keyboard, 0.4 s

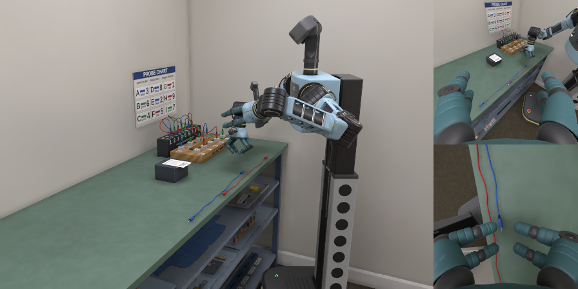R 100 591 1829, -6 98 -18, -85 4 53, 22, tips 19 -19 110, 19 19 109, -19 19 109, -19 -18 109. L 91 294 1296, -31 41 86, 94 0 33, 112, tips 19 66 131, 19 -66 131, -19 -66 131, -19 66 131. Base. Camera 685, 0 28 96, 100 0 0

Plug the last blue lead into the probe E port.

R> d17 f21 w3 i6 q4 l1
